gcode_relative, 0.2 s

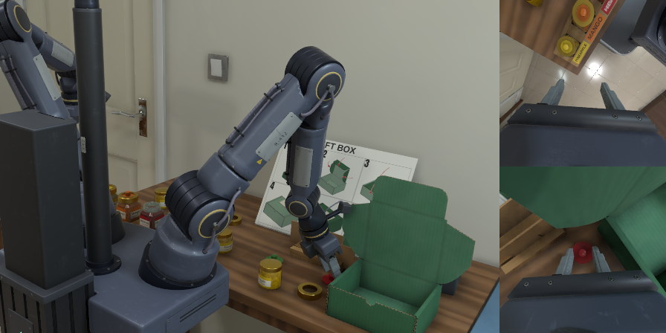R 395 -344 35, 37 -22 -90, -50 -86 0, 36. L 230 399 242, 0 0 -100, -89 -45 0, 70. Base. Camera -708 -857 686, 78 54 -31, 58 -81 4

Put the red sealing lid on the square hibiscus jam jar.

T1 G91 G1 X0.8 Y0.0 Z-6.6
T2 G91 G1 X0.2 Y-0.3 Z0.1
